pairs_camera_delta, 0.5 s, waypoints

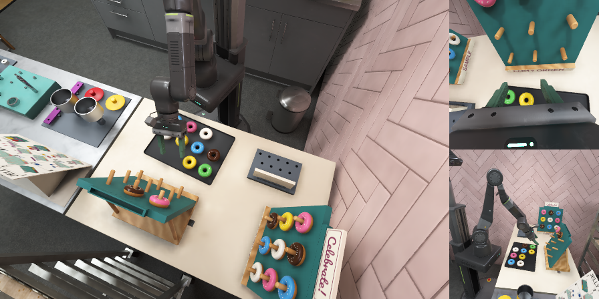R -189 10 786, -1 89 45, -95 -15 28, 69. Base. Camera 888, -1 -41 -91

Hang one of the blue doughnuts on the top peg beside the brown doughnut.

position x=+55 y=-37 z=+98 rotation rx=+32.7 ry=+4.4 rz=-0.5 | base forward=+0 left=+0 turn_left=+0.0
